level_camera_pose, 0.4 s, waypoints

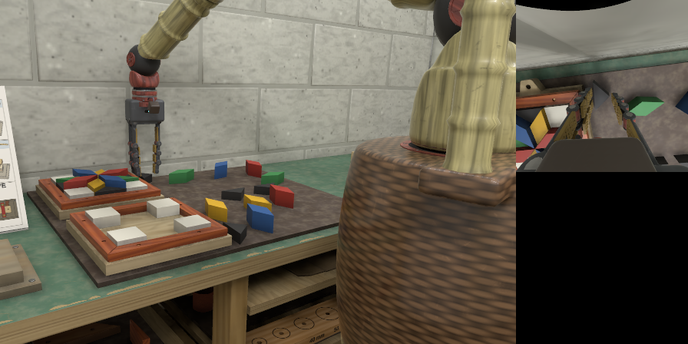R -289 273 1144, 1 100 -1, 84 0 54, 40. Base. Camera 1186, 1 23 97, 100 -5 0
R428568536501600499584500554040 B500500500

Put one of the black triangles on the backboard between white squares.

R428571536501600499584500554040 B501500500
